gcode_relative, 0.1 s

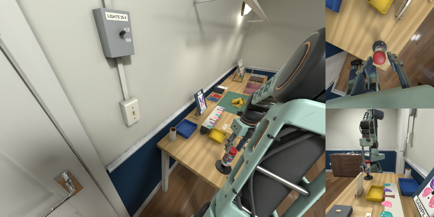R 315 -317 182, 1 0 -100, -8 -100 0, 54. Base. Camera 7 119 687, 82 -15 -56, -18 -98 0

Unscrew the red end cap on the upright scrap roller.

G91 G1 X-0.2 Y-0.2 Z-0.3 A0.0 B0.0 C-12.7 S53.8
